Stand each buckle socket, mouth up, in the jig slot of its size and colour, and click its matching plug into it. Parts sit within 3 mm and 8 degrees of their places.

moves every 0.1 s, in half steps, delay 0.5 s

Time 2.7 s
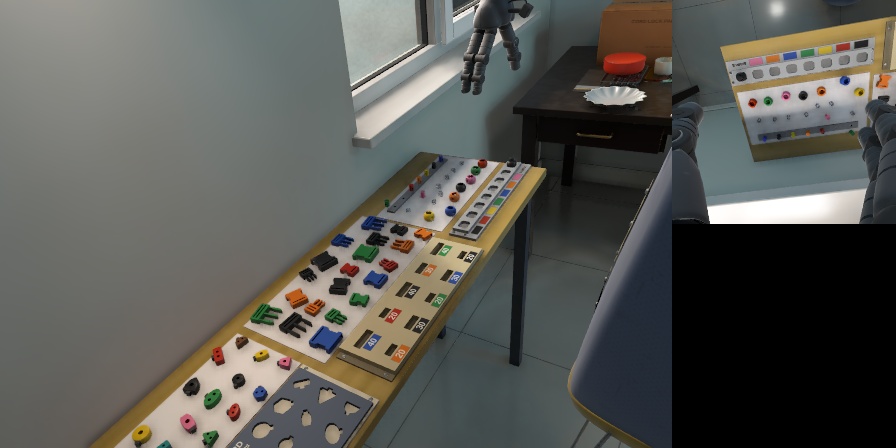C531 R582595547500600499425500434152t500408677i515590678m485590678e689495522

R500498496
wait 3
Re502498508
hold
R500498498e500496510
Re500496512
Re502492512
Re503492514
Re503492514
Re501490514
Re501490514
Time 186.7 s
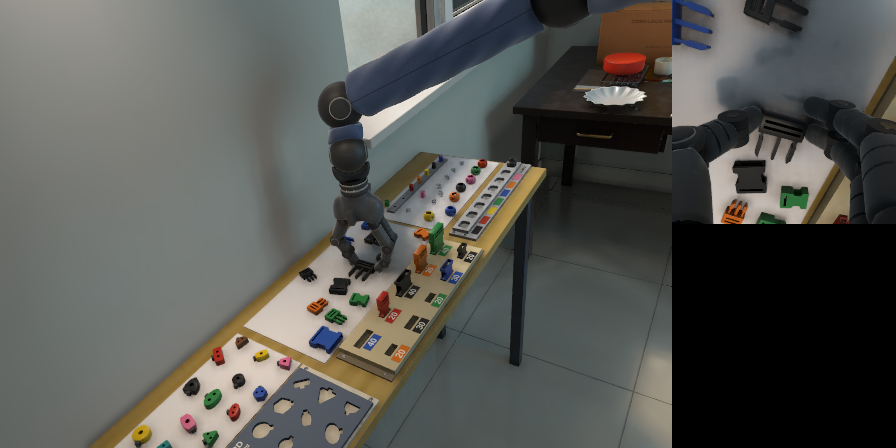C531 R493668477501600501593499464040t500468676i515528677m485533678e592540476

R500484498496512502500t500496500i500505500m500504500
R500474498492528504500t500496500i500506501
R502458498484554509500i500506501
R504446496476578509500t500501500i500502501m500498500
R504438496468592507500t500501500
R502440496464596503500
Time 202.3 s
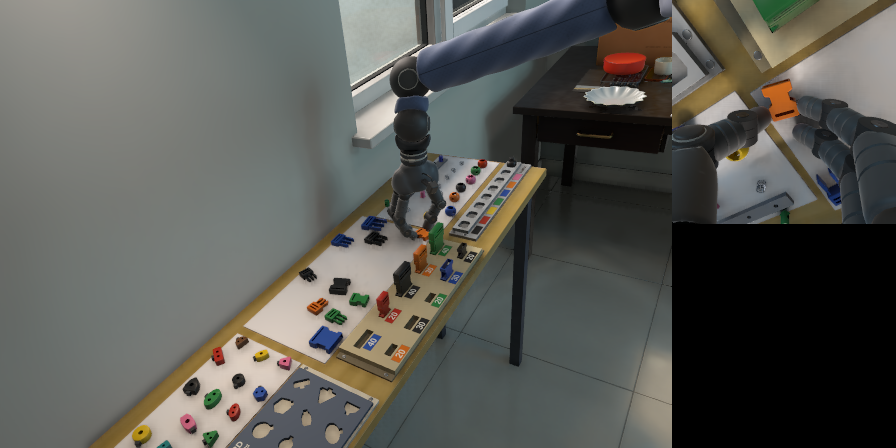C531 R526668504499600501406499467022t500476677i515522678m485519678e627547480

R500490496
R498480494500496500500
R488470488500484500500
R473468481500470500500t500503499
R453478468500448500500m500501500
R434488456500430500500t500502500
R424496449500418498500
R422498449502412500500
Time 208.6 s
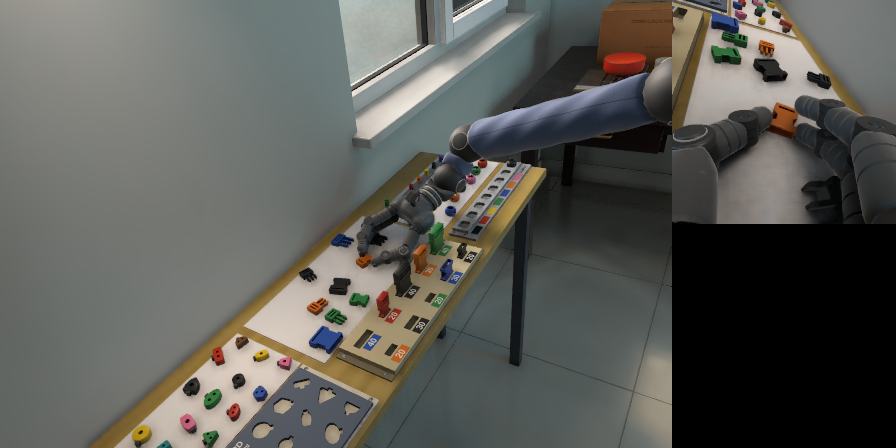C531 R496668482421534448439473575021t500477677i515520678m485522679e639586459

R500488496
R500474494504498500500
R501452480516496501500
R505436462530492503500t500502500
R508428442548486502500
R507426426562482504500
R507424414572476503500
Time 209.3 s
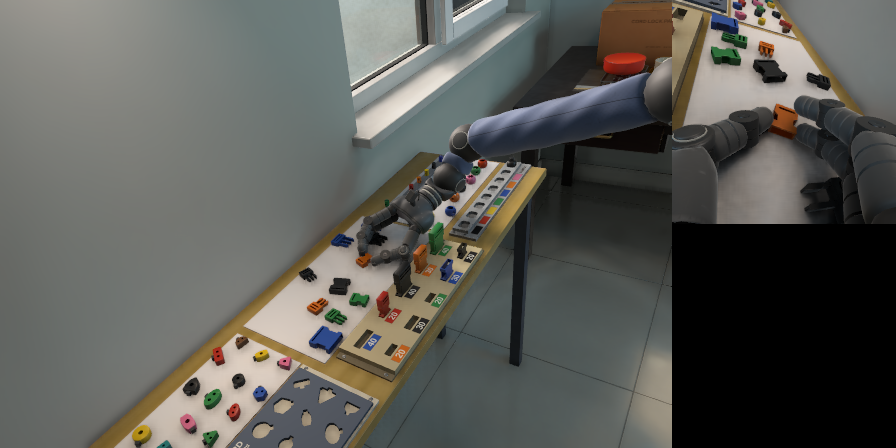C531 R496667482421534449439472574020t500478676i515519678m485522678e640586459

R506428408576468501500
R504440406576464497500
R504458404574460493500
R506478404572458491500
R506492404570454489500
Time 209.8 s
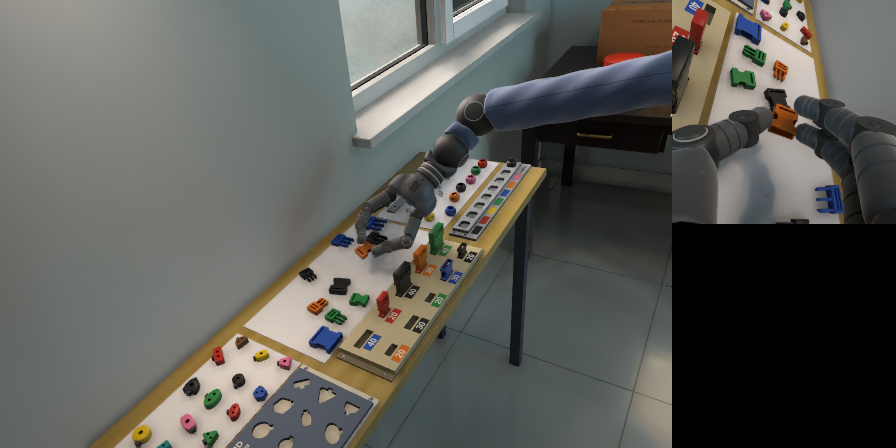C531 R497651469426552458433445549020t500478677i515519678m485522678e657579462

R508508404567452483500
R506522404565450480500
R504534402563448476500
R506542402561448472500t500503499
R504544406557448470500t500504499
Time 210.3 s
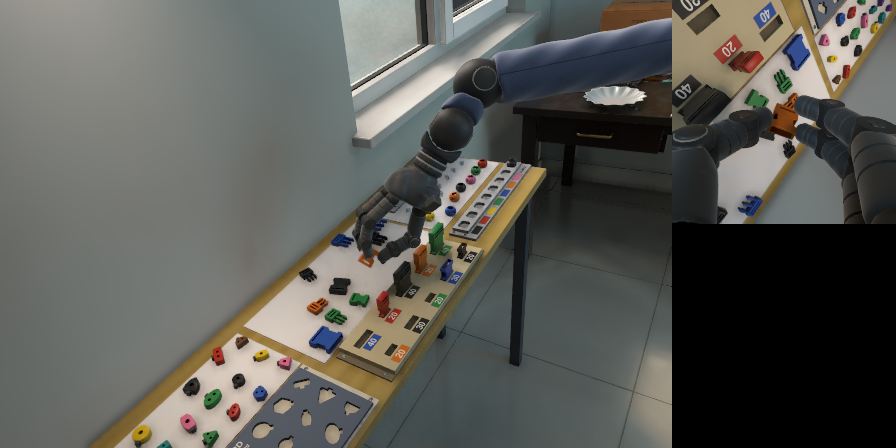C531 R500640444440577480426437478020t500478677i515519678m485522678e661567469

R505542412551452468500
R501532432537464473500m500495499e351496486
R500520456523476479500e378452509
R503514480512488488500e423444515
R502512492504498494500e464464511
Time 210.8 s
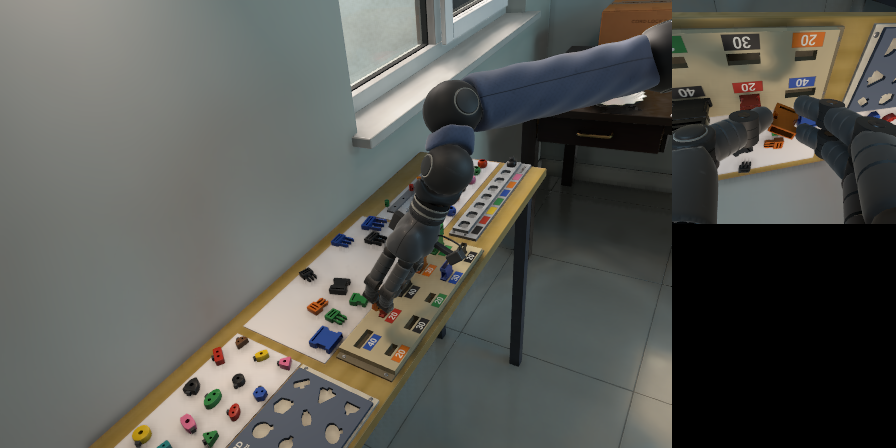C531 R503649419459591507445482418020t500478677i515519678m485522678e636573468

R502512498t500502499e486480509
R502508498e494484506
Re500488506
R500500496
Rm500496499
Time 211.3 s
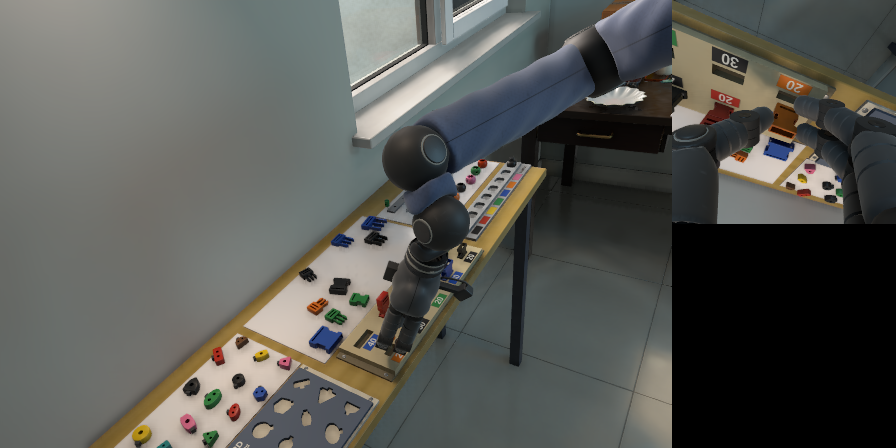C531 R504656407471593522468512406020t500478677i515519678m485523678e603570466

hold
hold
R502500496
R504504496e502490506
R504506496e500482510
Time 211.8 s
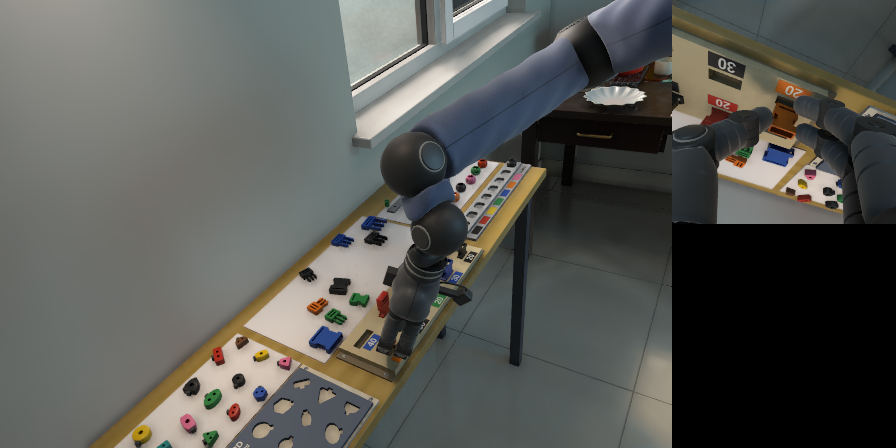C531 R504658407472593522467512406020t500478677i515519678m485522678e600566467

R502506498e498482508
R500506498e498484508
R500506498e498484508
R500506498e498482508
R500506498e498482508
R500504496e500488506
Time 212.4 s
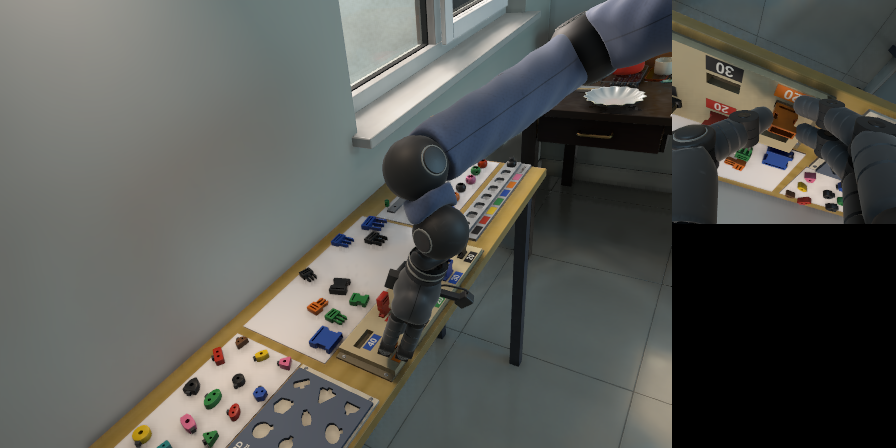C531 R504659407472593522467512406020t500478677i515519678m485522678e600564468

hold
hold
hold
Rt500501500m500498500
R502496498t500499500m500501500
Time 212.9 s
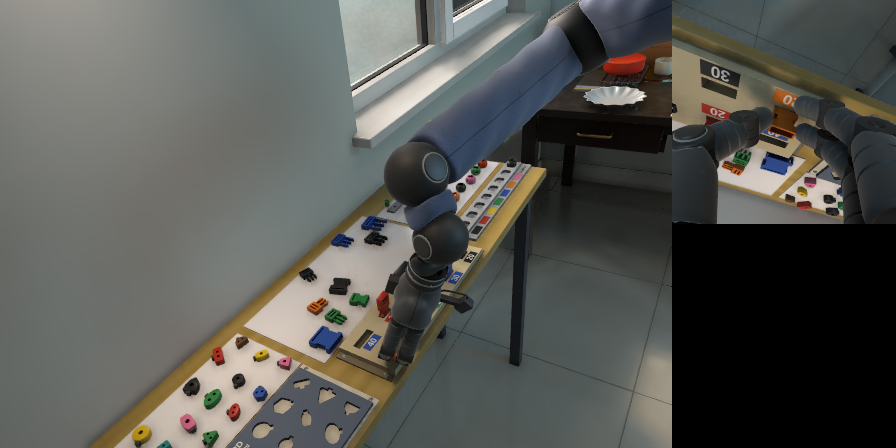C531 R504662407472593522467512406020t500478677i515519678m485522678e597560470

R502494498t500498500i500502500m500502500
R500492496t500497500i500504500m500503500
R500486496t500497500m500503500e496486506
R498476500i500504500m500501500e490468512
R492462512498504498500e481440521
R487452529494508496500e479416527
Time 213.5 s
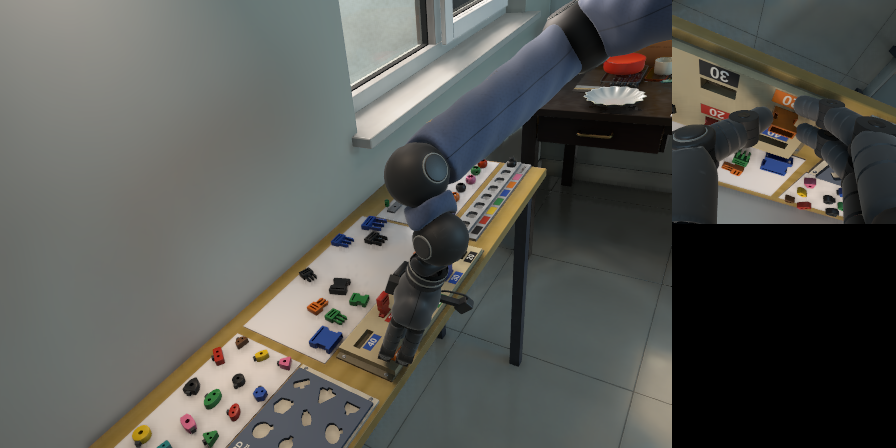C531 R504662407472593522467512406021t500477677i515519678m485523679e597559470

R476452551488514492500e495424526
R467458569484518491500e513448522
R461476584482522489500i500501501e513468514
R459496590481524487500
R455516590483524485500m500499499
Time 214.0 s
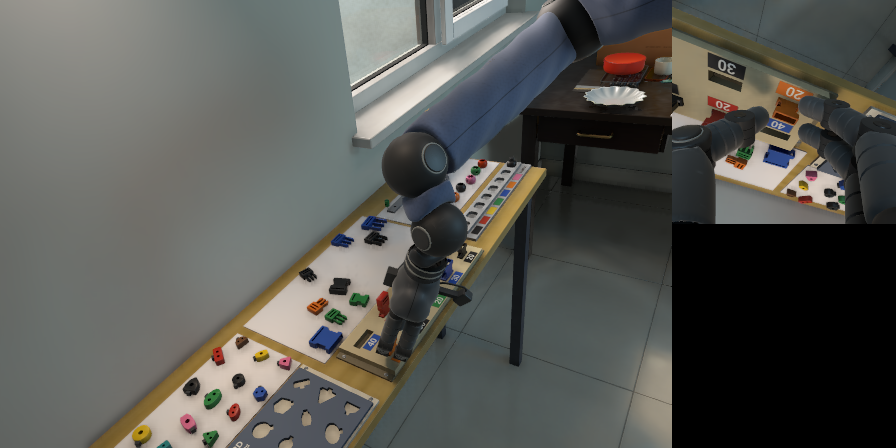C531 R503657408472594521466511407029t500474677i515524678m485526679e594552472

R457534586483524485500
R461542580485522487500
R467542569490520490500
R476534549494514492500
R487522529498510496500
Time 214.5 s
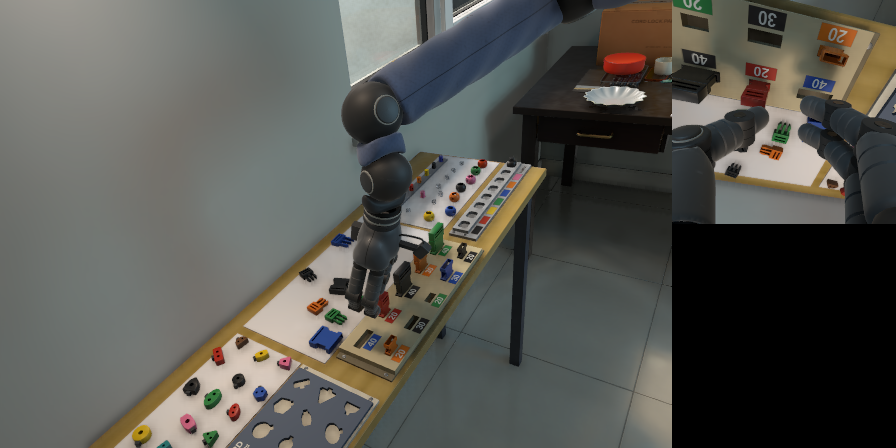C531 R495650425482598513453503412029t500474677i515525678m485526679e594539477

R494510510
hold
hold
R500496498500500500500
hold
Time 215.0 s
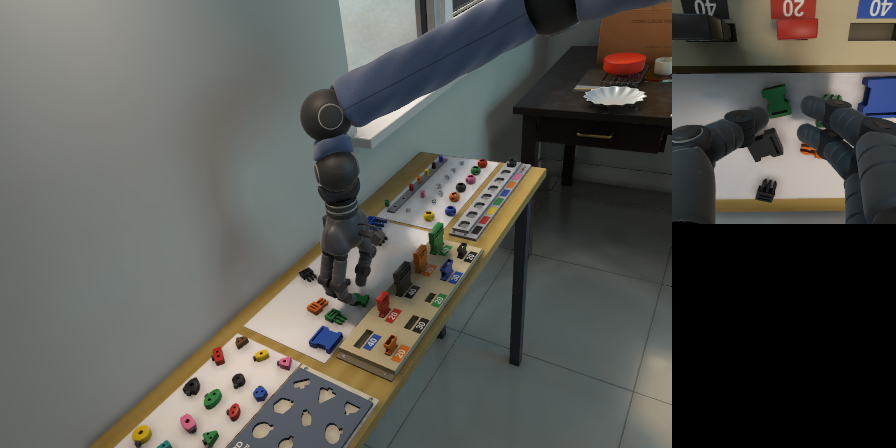C531 R484661447498600501435499424029t500474677i515525679m485525678e586542473

hold
R500508498
R500518498500498498500
R502518498
R500512498
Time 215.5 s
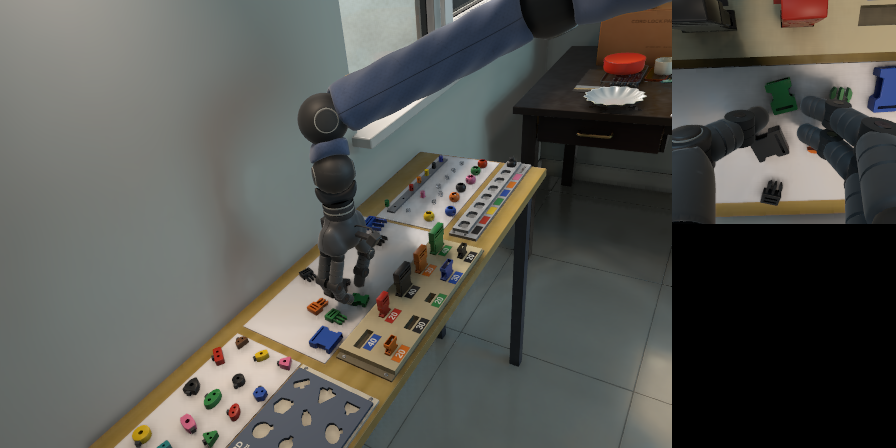C531 R484663449498600501434499425029t500474677i515525679m485525678e585543472

R500508496
R500504496
hold
Rt500505500i500494500m500496500
hold
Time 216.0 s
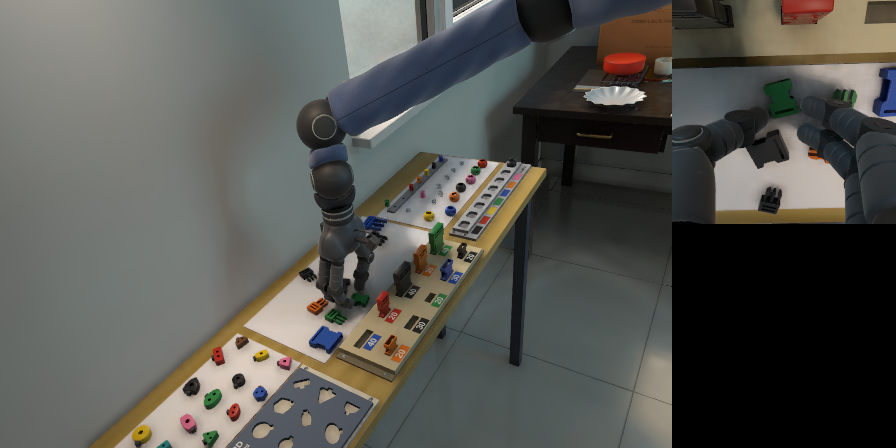C531 R483666449499600500434499424029t500474677i515525679m485525678e584545471

Rt500505500i500494500m500496500
Rt500500499i500499499m500495500
Rt500501499i500498499m500499500
Rt500505499i500496499m500499500
Rt500506499i500495499m500500499
